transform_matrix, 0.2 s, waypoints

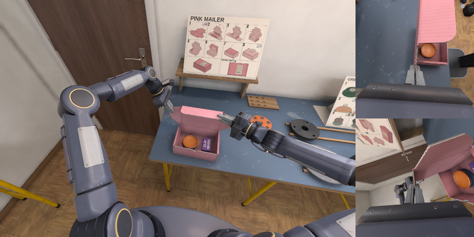R 542 -95 232, 53 84 -13, -25 2 -97, 2. L 601 139 178, -2 -50 -86, -100 6 0, 2. Base. Head 10 48. Camera 50 13 741, 66 12 -74, 17 -98 0
right matrix: 0.808 -0.255 0.531 0.542 -0.546 0.016 0.838 -0.095 -0.222 -0.967 -0.126 0.232; gripper: 0.002
left matrix: -0.050 -0.998 -0.025 0.601 -0.862 0.055 -0.504 0.139 0.505 -0.004 -0.863 0.178; gripper: 0.002
base: 0.000 0.000 0.000
head: 0.174 0.838

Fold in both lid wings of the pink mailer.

right matrix: 0.837 0.111 0.536 0.542 -0.539 -0.003 0.842 -0.095 0.095 -0.994 0.057 0.212; gripper: 0.004
left matrix: -0.045 -0.999 -0.031 0.601 -0.864 0.054 -0.500 0.138 0.501 0.005 -0.866 0.175; gripper: 0.004
